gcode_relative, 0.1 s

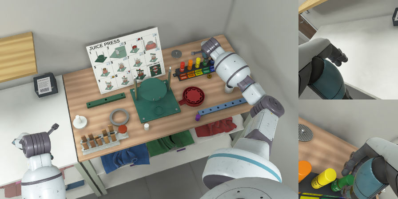R 320 -1011 102, -15 -8 -99, 37 -93 2, 20, tips 19 36 153, 35 76 154, 9 78 155. L 808 -33 291, 0 0 -100, -100 0 0, 119, tips 21 14 152, 30 -130 154, 6 -130 154. Base. Camera 157 163 1406, 23 -48 -84, -91 -41 -1

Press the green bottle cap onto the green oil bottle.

T1 G91 G1 X0.0 Y0.0 Z0.0 A0.0 B0.0 C0.0 S21.5
T1 M100 (thumb) 0.3 -2.0 0.3
